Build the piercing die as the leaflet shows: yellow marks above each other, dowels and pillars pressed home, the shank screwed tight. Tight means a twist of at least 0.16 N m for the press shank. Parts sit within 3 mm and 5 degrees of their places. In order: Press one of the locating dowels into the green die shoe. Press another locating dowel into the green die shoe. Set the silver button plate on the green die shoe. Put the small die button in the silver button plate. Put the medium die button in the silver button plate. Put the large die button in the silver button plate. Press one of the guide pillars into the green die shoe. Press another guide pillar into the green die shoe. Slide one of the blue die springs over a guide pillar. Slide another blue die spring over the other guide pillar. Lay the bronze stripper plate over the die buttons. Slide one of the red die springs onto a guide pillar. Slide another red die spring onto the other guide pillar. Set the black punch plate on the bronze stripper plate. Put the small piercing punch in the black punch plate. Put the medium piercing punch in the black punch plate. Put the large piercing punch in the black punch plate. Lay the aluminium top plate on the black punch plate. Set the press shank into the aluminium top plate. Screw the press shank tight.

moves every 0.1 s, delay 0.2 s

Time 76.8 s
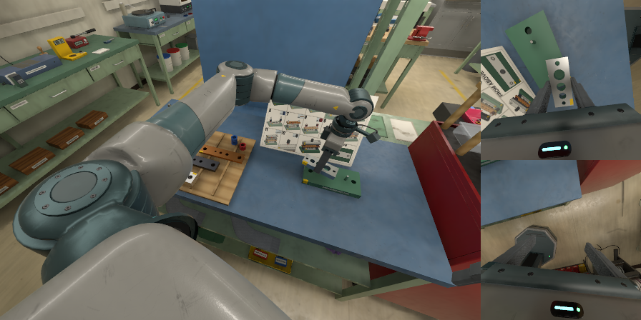C549 R617608252500600500574500433128e651577184 L581640361496600501449499414050e501563370 E542548

L528515502500489497500
L516516502
L507513501500497499500
L502507501
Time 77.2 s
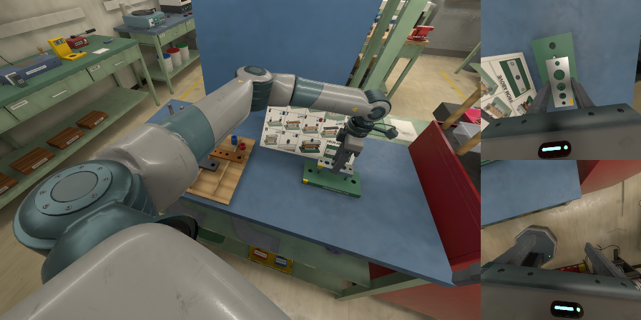C549 R617608252500600500574500433128e651577184 L593643361499600500464499407050e509566365 E542548

hold
L498499500
hold
hold
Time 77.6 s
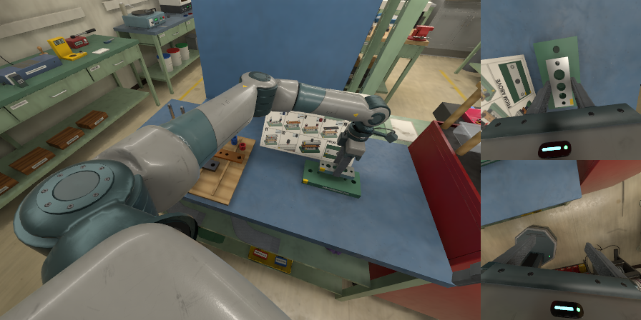C549 R617608252500600500574500433128e651577183 L595647361500600500465500406050e510567365 E542548

hold
hold
hold
L497496500
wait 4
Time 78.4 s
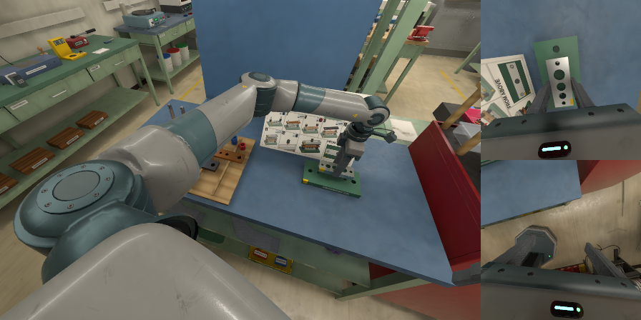C549 R617608252500600500574500433128e651577184 L595647362500600500465500406050e510567365 E542548

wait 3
L499500499
L499504499
L499508499
L499509500
L499509500
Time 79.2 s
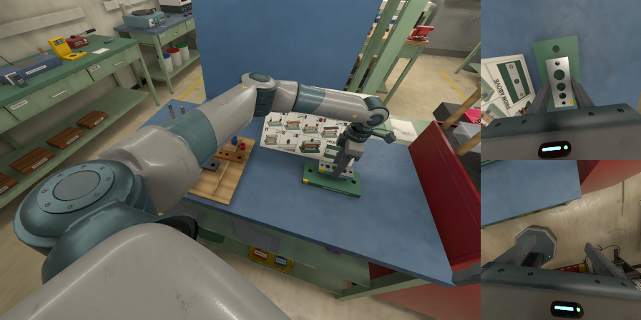C549 R617608252500600500574500433128e651577184 L595648362500600500465500406050e510568365 E542548

L499508500
L498508499
L498508499
L498508499
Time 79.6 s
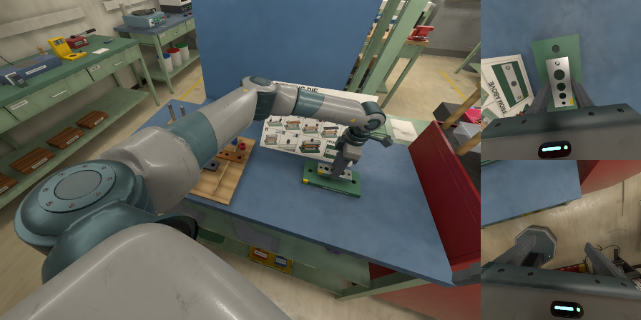C549 R617608252500600500574500433128e651577184 L595652362500600500465500406050e510570364 E542548

L498507500
hold
hold
hold
